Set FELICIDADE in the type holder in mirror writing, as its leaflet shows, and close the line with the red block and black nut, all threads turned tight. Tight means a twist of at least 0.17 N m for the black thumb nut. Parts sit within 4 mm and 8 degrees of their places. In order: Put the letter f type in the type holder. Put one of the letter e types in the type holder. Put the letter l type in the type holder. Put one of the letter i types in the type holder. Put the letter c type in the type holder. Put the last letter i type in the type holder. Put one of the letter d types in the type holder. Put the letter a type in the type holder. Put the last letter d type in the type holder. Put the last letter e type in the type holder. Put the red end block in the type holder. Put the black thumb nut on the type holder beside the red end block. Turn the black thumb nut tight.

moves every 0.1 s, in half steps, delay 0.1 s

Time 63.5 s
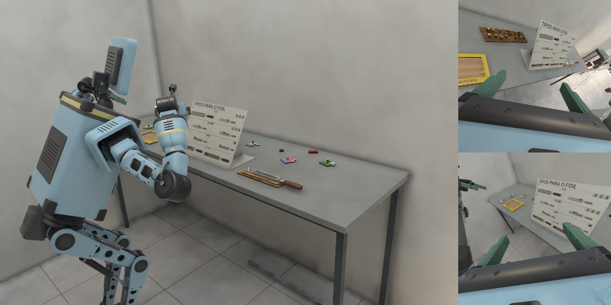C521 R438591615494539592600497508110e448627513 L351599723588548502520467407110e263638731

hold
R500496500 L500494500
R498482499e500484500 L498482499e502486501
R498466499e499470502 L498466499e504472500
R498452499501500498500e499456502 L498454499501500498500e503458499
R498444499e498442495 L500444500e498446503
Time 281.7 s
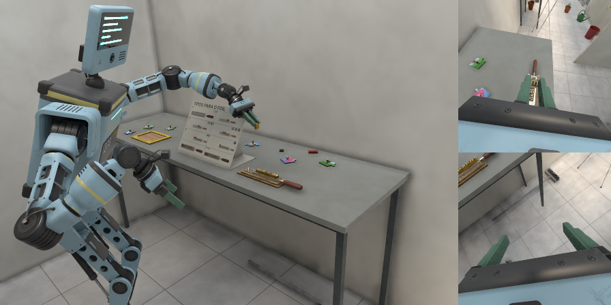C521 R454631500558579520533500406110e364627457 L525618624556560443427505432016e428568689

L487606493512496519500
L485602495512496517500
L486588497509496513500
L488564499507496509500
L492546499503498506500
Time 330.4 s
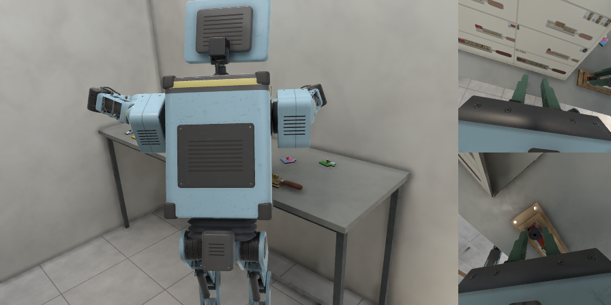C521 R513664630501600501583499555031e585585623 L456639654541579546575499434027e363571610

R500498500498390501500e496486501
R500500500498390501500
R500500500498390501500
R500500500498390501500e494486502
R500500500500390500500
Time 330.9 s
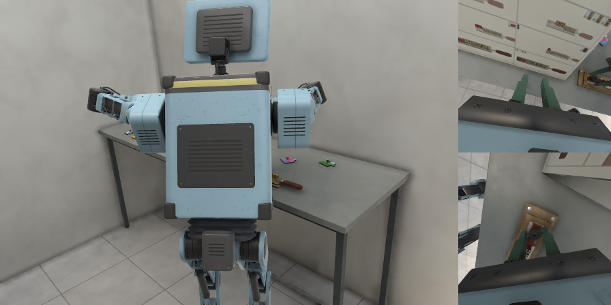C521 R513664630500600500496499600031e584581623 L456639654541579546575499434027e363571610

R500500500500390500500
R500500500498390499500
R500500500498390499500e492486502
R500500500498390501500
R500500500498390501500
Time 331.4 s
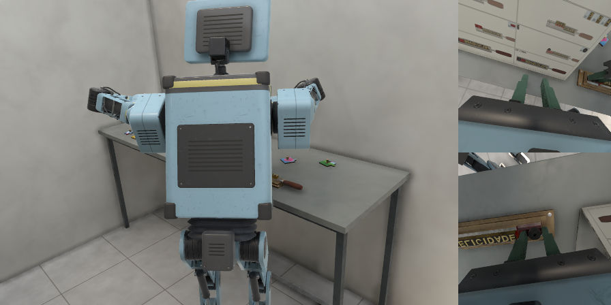C521 R513664630500600500413500549031e583578624 L456639654541579546575499434027e363571610

R502500499500390500500
R500500500500390500500e494488502
R500500500498390501500
R500500500498390499500
R502500499498390499500
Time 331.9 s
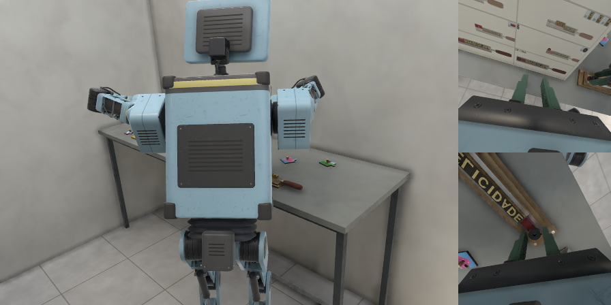C521 R513664630500600500412500452031e582576624 L456639654541579546575499434027e363571610

R500500500498396501500e494490502
R500500500500434500500
hold
R500500500500496500500
R500500500500500500483
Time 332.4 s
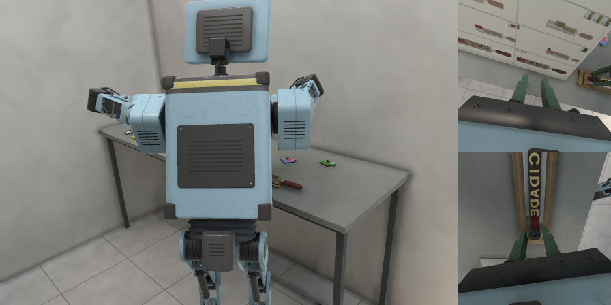C521 R513664630500600500446500416031e581575624 L456639654541579546575499434027e363572610

hold
hold
hold
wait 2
R500500500500546500500
R500500500502590499500
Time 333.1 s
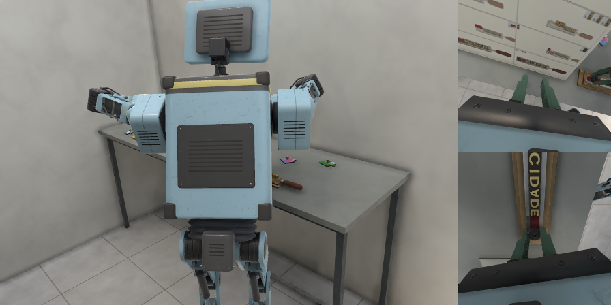C521 R513664630500600500436500423023e581576624 L456639654541579546575499434027e363572610

R500500500502608499500e502506499
R501500502502610499500
R501500502502610499500
R501500502502610499500e502506499
R500500500502610499500
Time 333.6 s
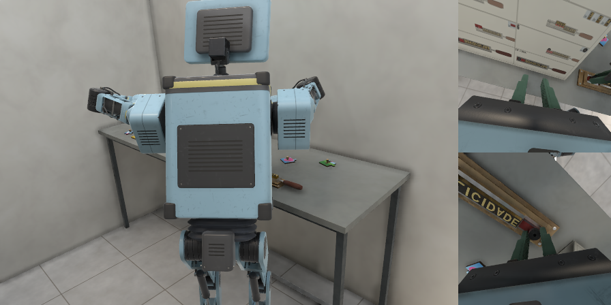C521 R513664630500600500401500514023e582578624 L456639654541579546575499434027e363572610

R500500500502610499500
R500500500502610499500e502508499
R500500500502610499500
R500500500502610499500
R500500500502610499500e504508499
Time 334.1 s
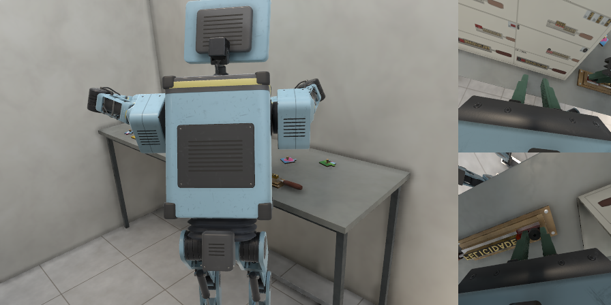C521 R513664630500600500459500591023e583580624 L456639654541579546575499434027e363572610

R500500500502610499500
R500500500502610499500
R499500498502612499500e504508499
R499500498502610499500
R499500498502610499500
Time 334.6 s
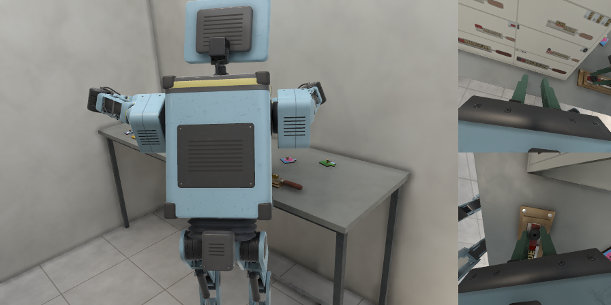C521 R513664630500600500557500582023e584583623 L456639654541579546575499434027e363571610

R502500499502610499500e504510499
R502500499502610499500
R499500498502610499500
R499500498501610498500e502510499
R499500498501610498500
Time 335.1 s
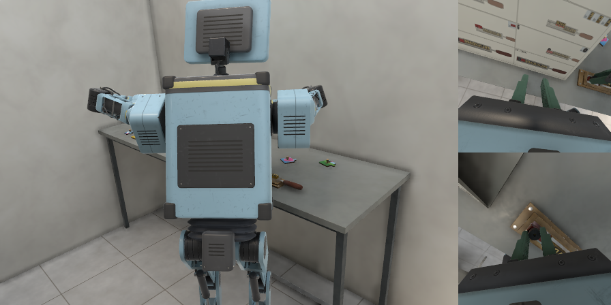C521 R513664630500600500600500495023e586586623 L456639654541579546575499434027e363572610

R499500498500610500500
R499500498500610500500e503512497
R498500499500610500500
R498500499502602499510
R498500499500566500507
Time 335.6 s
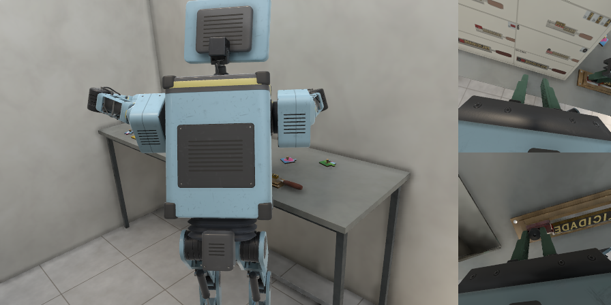C521 R513665630500600500550500413025e586590622 L456639654541579546575499434027e363571610

R498500501500524500500
hold
R500500500500492500500
R500500500500454500500e499488502
R500498500498414501500
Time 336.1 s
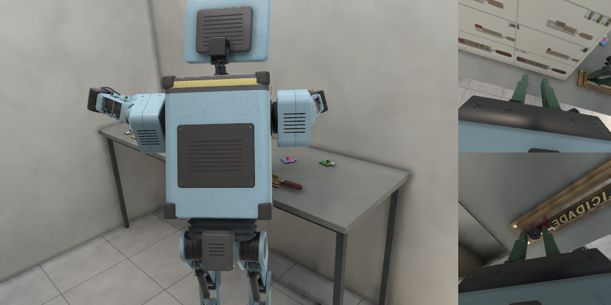C521 R513665630500600500552500415030e586590622 L456639654541579546575499434027e363571610

R500498500498394501500
R500498500498390501500e497482503
R500500500500390500500
R500500500500390500500
R502500499498390501500
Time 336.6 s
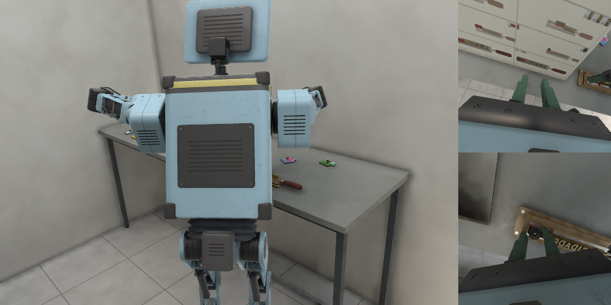C521 R513664630500600500600500498030e585586623 L456639654541579546575499434027e363572610

R502500499498390501500e496484501
R500500500498390501500
R500500500498390501500
R500500500498390501500
R500500500500390500500e495484504
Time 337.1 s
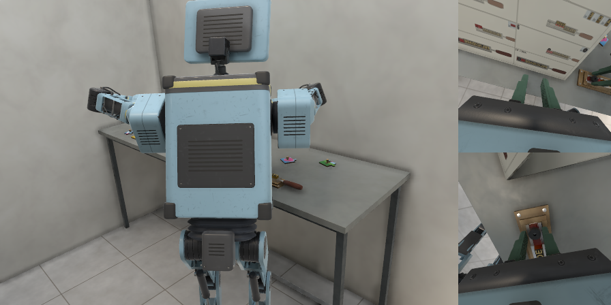C521 R513664630500600500554500584030e584583623 L456639654541579546575499434027e363571610

R500500500500390500500
R500500500498390501500
R500498500498390501500
R500500500498390501500e496486501
R500500500498390501500
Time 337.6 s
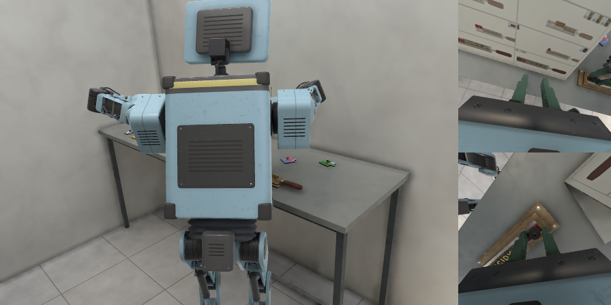C521 R513664630500600500457500590030e583580624 L456639654541579546575499434027e363572610

R500500500498390501500
R500500500500390500500e498490501
R500500500500390500500
R500500500498390501500
R500500500498390499500e494490502
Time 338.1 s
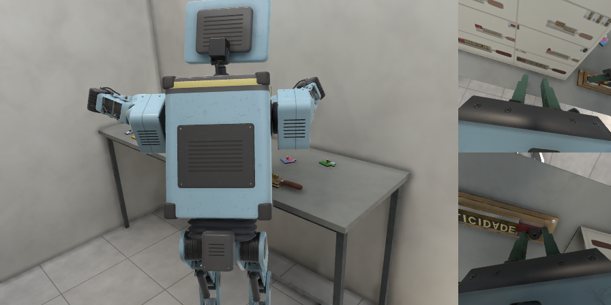C521 R513664630500600500400500510030e582578624 L456639654541579546575499434027e363572610

R502500501498390501500
R500500500498390501500
R500500500498390501500e492490500
R500500500500398500500
R500500500500436500500
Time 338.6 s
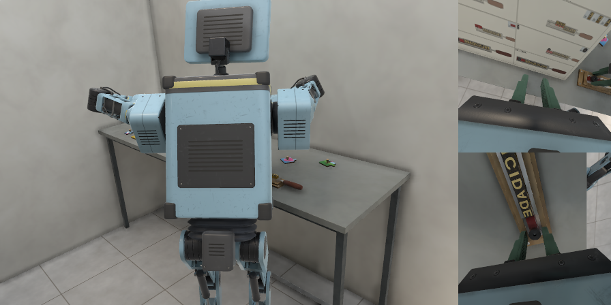C521 R513664630500600500437500422030e581575624 L456639654541579546575499434027e363571610

R500502500500476500500
R501498502500496500500
R500498500500500500479
hold
hold
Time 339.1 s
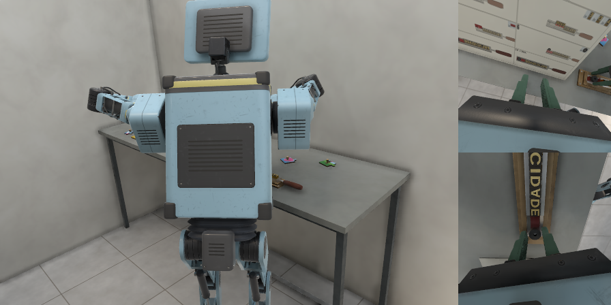C521 R513664630500600500446500416023e581575624 L456639654541579546575499434027e363571610

hold
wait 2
R500500500500544500500
R500500500502590499500
R500500500502610499500e498504501
R500500500502610499500
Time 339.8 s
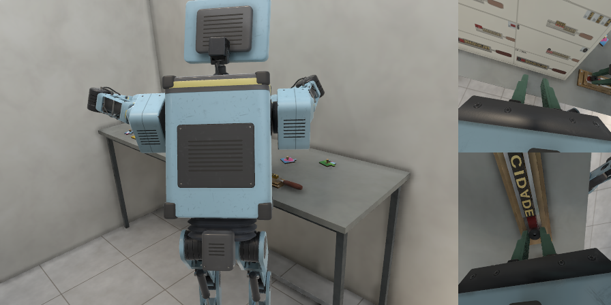C521 R513664630500600500416500445022e582576624 L456639654541579546575499434027e363571610

R500502500500608500500
R500502500500608500500
R500502500502610499500e500506500
R500502500502610499500
R500502500502610499500
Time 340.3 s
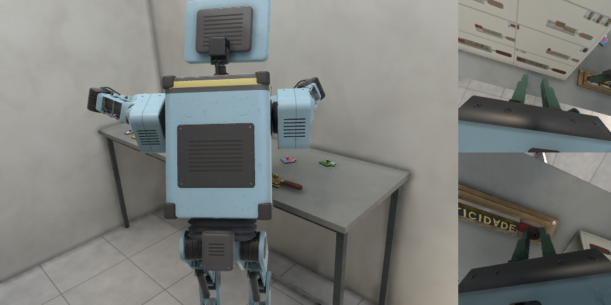C521 R513664630500600500409500542022e583578624 L456639654541579546575499434027e363571610

R500502500500610500500e502508499
R500502500500610500500
R500502500502610499500
R500502500502610499500
R500502500502610499500e502510499
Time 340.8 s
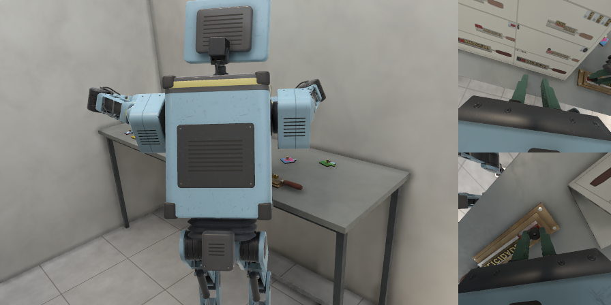C521 R513664630500600500488500599022e584581623 L456639654541579546575499434027e363571610

R500502500500608500500
R500500500500608500500
R500500500502610499500e504508499
R500500500502610499500
R499500498502610499500
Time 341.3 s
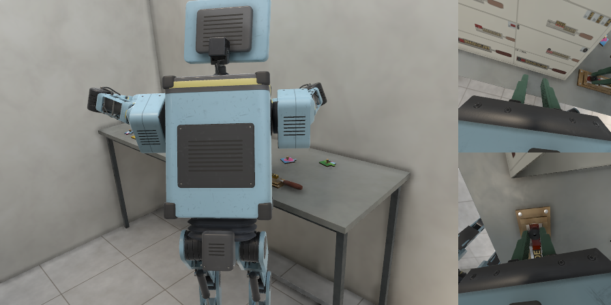C521 R513664630499600500578500563022e585584623 L456639654541579546575499434027e363571610

R499500498502610499500e502510499
R500500500500608500500
R499500498500608500500
R499500498500610500500e501514498
R499500498500602500510
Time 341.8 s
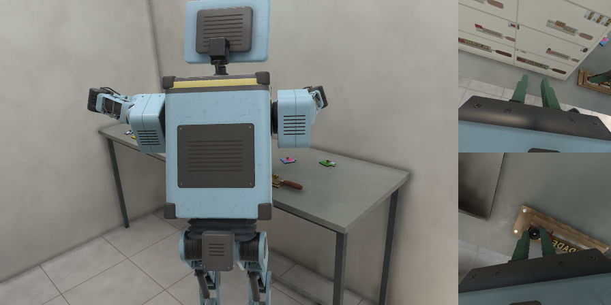C521 R513664630499600500595501468022e586588622 L456639654541579546575499434027e363571610

R498500499500564500509
R500500500500524500500
hold
R500502500500494500500
R500502500500456500500
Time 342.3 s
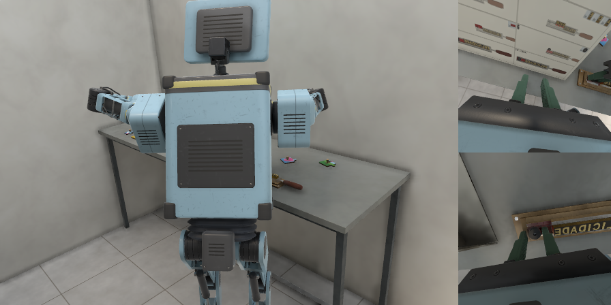C521 R513664630499600500575501434031e586589622 L456639654541579546575499434027e363571610

R500500500499416498500e493484504
R500498500500398500500
R500500500498394501500
R500500500498394501500e495484504
R500500500500394500500
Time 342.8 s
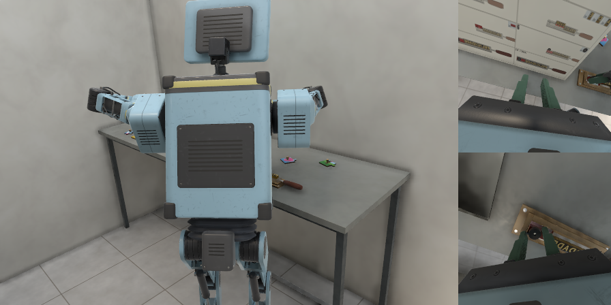C521 R513665630500600500600500508031e585585623 L456639654541579546575499434027e363572610

R500500500500394500500
R500500500498394501500
R500500500498394501500e496486501
R500500500500392500500
R500500500500392500500
